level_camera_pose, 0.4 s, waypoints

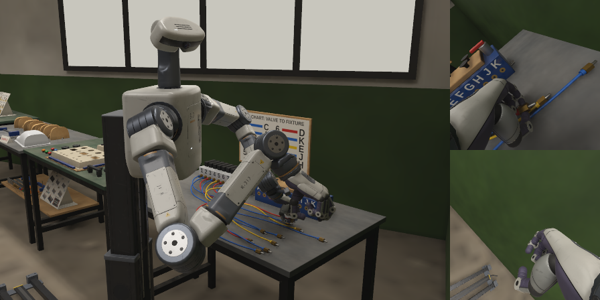R 217 412 979, 0 100 0, 98 0 -20, 16, tips 17 25 106, 17 69 108, 6 44 74, -10 41 66, -22 40 60. L 279 701 1655, 6 99 -9, -84 0 -54, 1, tips 17 -35 106, 19 -58 106, 6 -44 63, -10 -42 56, -22 -42 51. Base. Camera 728, 0 22 97, 100 0 0
R554603495500600500598500480016t500500500i500500500m500500500r500500500l500500500 L570675664506599491416500446001t500500500i500500500m500500500r500500500l500500500 B500500500

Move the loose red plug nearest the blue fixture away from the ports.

Rt500499500i499500500r500500499 L564682660505599491416500446000t504478485i504521486l501500501
